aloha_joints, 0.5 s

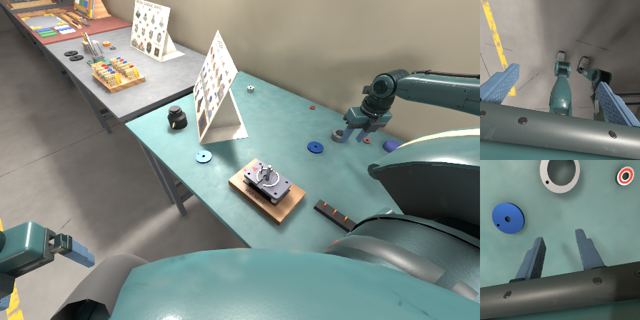R joints 77 96 -94 88 89 -65 19, 341 -616 79, 11 -7 -99, -45 -90 1, 44. L joints 103 58 -107 135 -89 81 -104, 318 201 154, -1 0 -100, 0 -100 0, 110. Torso joints 459. Base. Head -30 48. Camera 97 -39 525, 58 -33 -74, -50 -87 0
[1.793, 1.016, -1.865, 2.354, -1.555, 1.418, -1.821, 1.00, 1.336, 1.673, -1.648, 1.528, 1.554, -1.141, 0.329, 0.40, 0.459, 0.000, 0.000, 0.000, -0.524, 0.838]

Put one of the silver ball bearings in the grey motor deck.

[1.793, 1.016, -1.865, 2.353, -1.555, 1.418, -1.821, 1.00, 1.254, 1.525, -1.674, 1.022, 1.726, -0.985, 0.214, 0.40, 0.459, 0.000, 0.000, 0.000, -0.523, 0.838]
